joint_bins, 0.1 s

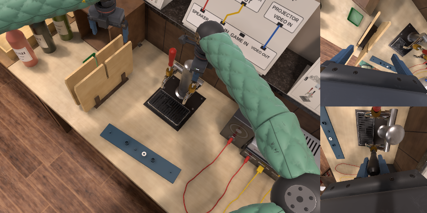R joints -43 142 44 89 126 -79 131, 838 -308 289, 0 0 -100, 99 -13 0, 26. L joints 115 23 -99 76 -68 97 -127, 875 43 341, 0 0 -100, 0 -100 0, 110. Torso joints 572. Base. Camera 269 -274 1073, 45 7 -89, 27 -96 6

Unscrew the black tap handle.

120 122 142 128 118 121 102 1 128 128 128 128 128 128 128 255 129 128 128 128
